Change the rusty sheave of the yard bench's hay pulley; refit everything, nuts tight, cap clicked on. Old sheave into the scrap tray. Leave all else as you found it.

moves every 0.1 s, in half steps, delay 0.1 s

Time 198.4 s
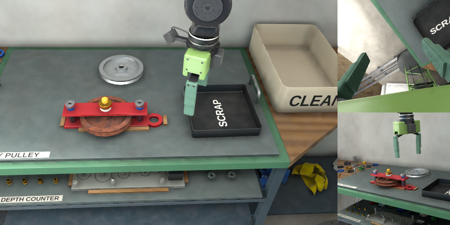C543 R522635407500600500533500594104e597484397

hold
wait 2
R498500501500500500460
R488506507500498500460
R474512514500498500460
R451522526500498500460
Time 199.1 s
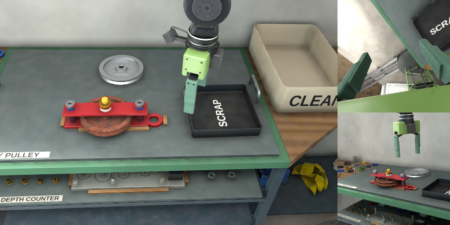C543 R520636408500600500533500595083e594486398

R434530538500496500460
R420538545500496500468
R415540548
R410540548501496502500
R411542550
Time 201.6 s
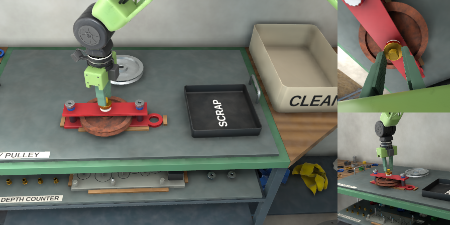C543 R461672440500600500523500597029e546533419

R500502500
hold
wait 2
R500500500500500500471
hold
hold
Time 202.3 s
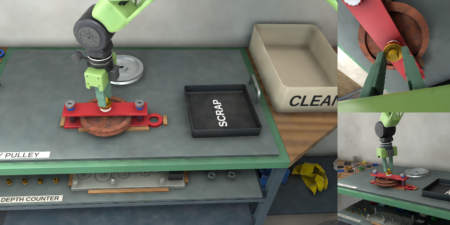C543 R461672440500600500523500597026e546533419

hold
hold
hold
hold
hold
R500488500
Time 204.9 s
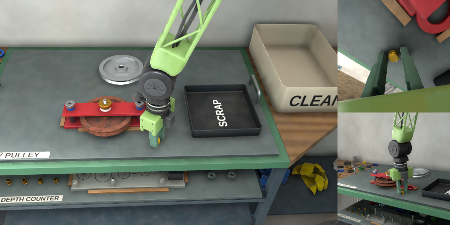C543 R500693421500600500547500588028e550526412

hold
hold
R500486500500514500500
R500468500500530500500
R498446501500538500500
R492430502500540500500
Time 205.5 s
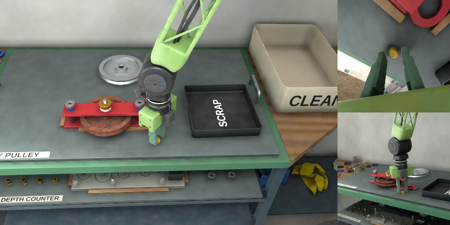C543 R500687421500600500562500578028e553522411

R478416510500544500500
R461410521500546500521
R440420532500548500500
R423434539500548500500
R412456543500550500500
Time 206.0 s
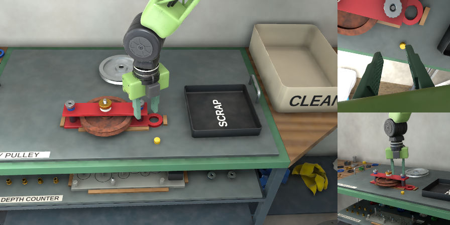C543 R487665427500600500590500545049e561514412

R407472547500550500500
R406492548500550500500
R410508544500548500500
R431526532501548502500
R457536521501546502500
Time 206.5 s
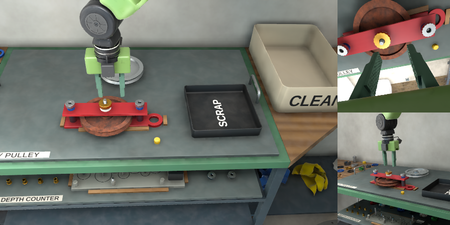C543 R464664439501600500600499499049e550527418

R479546511501542502500
R493550504501540502500
R500540500501534502500
R500524500500526500500
R502514499500514500500
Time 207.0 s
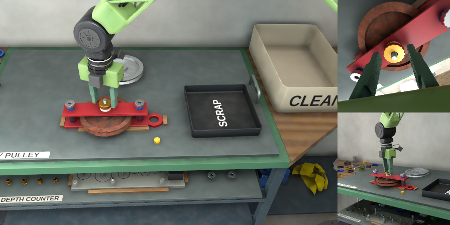C543 R461675440500600500594500466049e545534420

R500510500
hold
hold
hold
hold
R500500500500500500460
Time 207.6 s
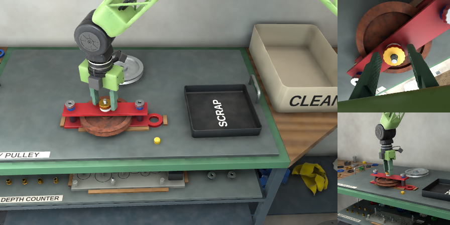C543 R461676440500600500593500464049e545535420

R500500500500500500460
R500500500500500500460
R500500500500500500460
hold
hold
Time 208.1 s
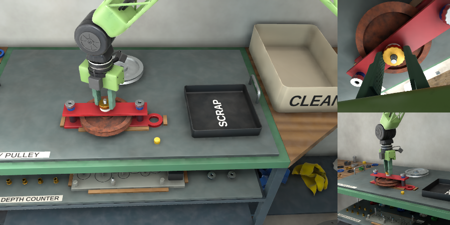C543 R461676440500600500593500464035e545535420

R500500500498482501500
R500500500498450501500
R500500500500428500500
R500500500500420500500
R500500500500418500500
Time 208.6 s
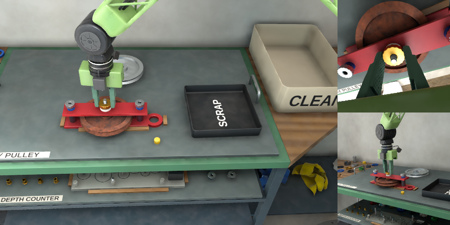C543 R461676440500600500600500510035e545535420

R500500500500418500500
R500500500500420500500
R500500500500420500500
R500500500500418500500
R500500500500418500500
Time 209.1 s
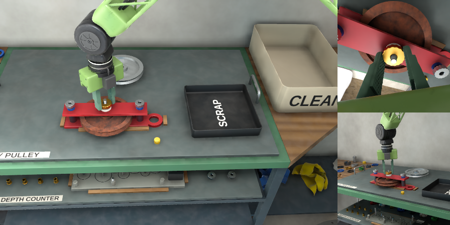C543 R461676440500600500565500576035e545535420

R500500500501420502500
R500500500501420502500
R500500500500418500500
R500500500500418500500
R500500500500420500500
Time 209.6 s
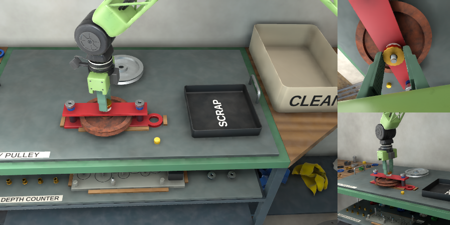C543 R461676440500600500495500600035e545535420

R500500500500420500500
R500500500500420500500
R500500500500420500500
R500500500500418500500
R500500500500418500500
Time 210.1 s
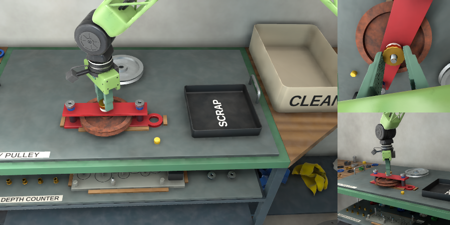C543 R461676440500600500428500569035e545535420

R500500500500420500500
R500500500500420500500
R500500500500418500500
R500500500500418500500
R500500500500420500500
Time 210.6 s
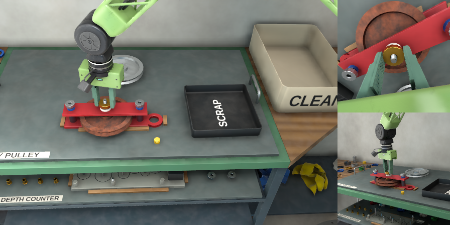C543 R461676440500600500400500500035e545535420

R500500500500420500500
R500500500500420500500
R500500500500420500500
R500500500500418500500
R500500500500418500500
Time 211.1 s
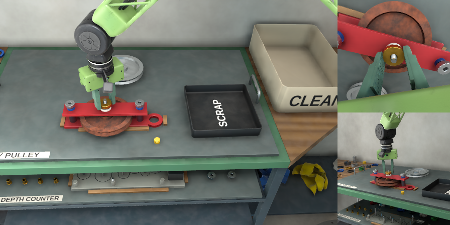C543 R461676440500600500427500432035e545535420

R500500500500438500500
R500500500500470500500
hold
hold
R500500500500500500511
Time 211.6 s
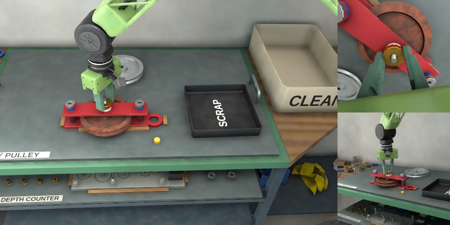C543 R461676440500600500449500414035e545535420

hold
hold
hold
R500500500500506500500
R500500500500534500500
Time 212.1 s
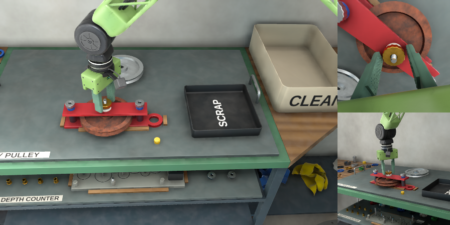C543 R461676440500600500448500415046e545535420

R500500500500566500500
R500500500500582500500
R500500500500584500500
R500500500500582500500
R500500500500582500500
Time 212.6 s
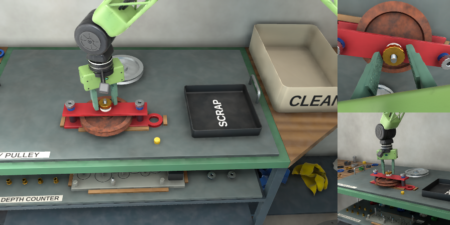C543 R461676440500600500405500469046e545535420

R500500500500584500500
R500500500500584500500
R500500500500584500500
R500500500500582500500
R500500500500582500500
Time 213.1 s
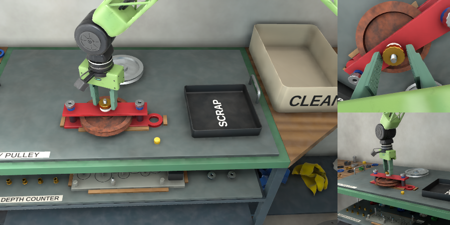C543 R461676440500600500411500545046e545535420

R500500500500584500500
R500500500500584500500
R500500500500584500500
R500500500500582500500
R500500500500582500500
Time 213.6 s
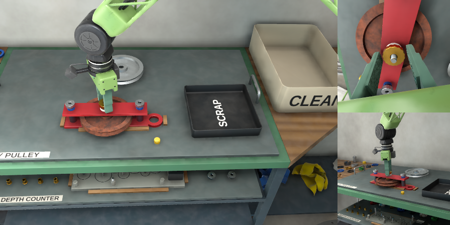C543 R461675440500600500468500595046e545535420

R500500500500582500500
R500500500500582500500
R500500500500582500500
R500500500500582500500
R500500500498582501500
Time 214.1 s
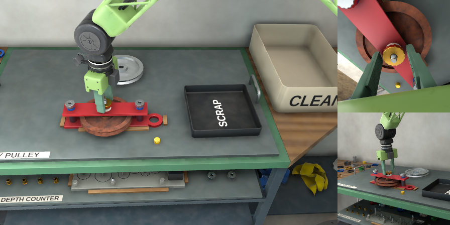C543 R461675440500600500543500590046e545535420

R500500500498582501500
R501500502500584500500
R500500500500584500500
R500500500500582500500
R500500500500582500500
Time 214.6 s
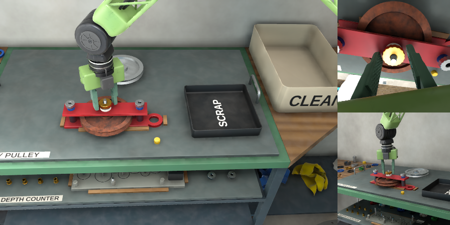C543 R462675440500600500594500534046e545535420

R500500500500584500500
R500500500500584500500
R500500500500584500500
R500500500500582500500
R500500500500582500500
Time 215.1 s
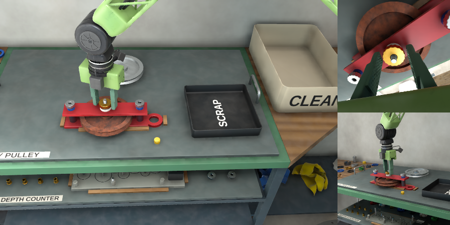C543 R461675440500600500591500458046e545535420

R500500500500584500500
R500500500500584500500
R500500500500582500500
R500500500500582500500
R500500500500582500500
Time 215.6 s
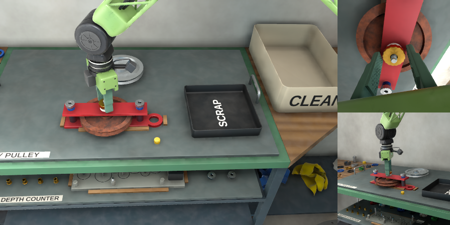C543 R461675440500600500535500406046e545535420

R500500500500566500500
R500500500500532500500
R500500500500508500500
hold
R500500500500500500460
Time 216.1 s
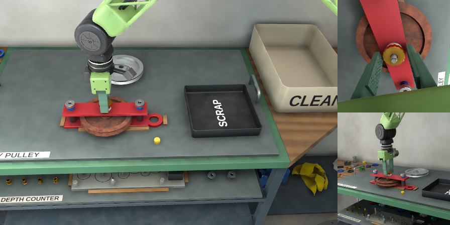C543 R461675440500600500505500400046e545535420

R500500500500500500460
R500500500500500500460
R500500500500500500490
R500500500500500500490
R500500500500500500490
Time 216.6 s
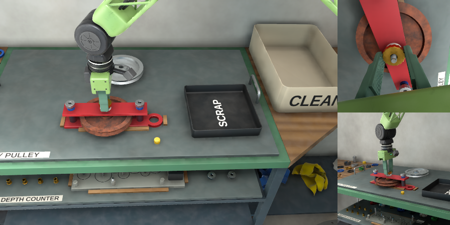C543 R461675440500600500505500400037e545535420

R500500500500484500500
R500500500500452500500
R500500500500428500500
R500500500500420500500
R500500500500418500500
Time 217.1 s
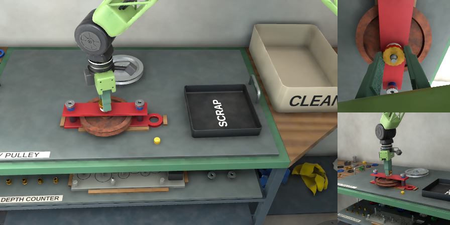C543 R461675440500600500549500413037e545535420

R500500500500418500500
R500500500500416500500
R500500500500416500500
R500500500500416500500
R500500500500416500500
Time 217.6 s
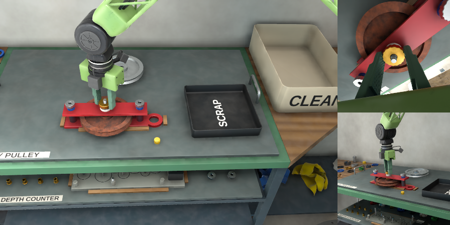C543 R461675440500600500596500473037e545535420

R500500500500418500500
R500500500500418500500
R500500500500416500500
R500500500500416500500
R500500500500416500500
